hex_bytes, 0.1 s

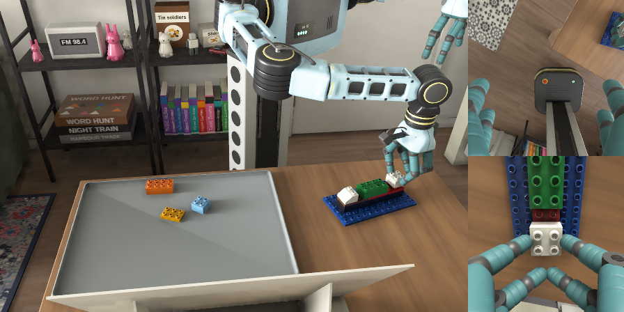R 384 591 758, 0 100 0, -36 0 93, 26, tips 19 -21 131, 19 21 131, -19 7 127, -19 -7 127. L 501 368 938, 0 100 0, -82 0 -57, 112, tips 19 66 131, 19 -66 131, -19 -66 131, -19 66 131. Base. Camera 655, -1 58 81, 100 1 0

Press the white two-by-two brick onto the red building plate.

809800816800800800E5D800800800800800800800800800800800800800800800800800800000800800800800800800800800800800800800800800800
